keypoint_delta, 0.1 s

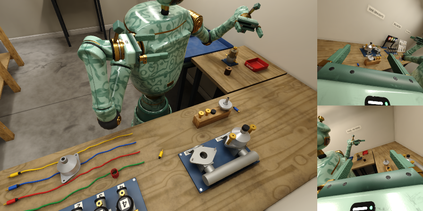R 4 285 540, 93 7 37, 36 7 -93, 110. L 484 368 866, -11 7 -99, -98 -16 10, 110. Base. Camera 701, 2 74 68, 100 -3 0

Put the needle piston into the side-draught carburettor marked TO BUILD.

R505499498498500502501500504 L500500500 B500500500
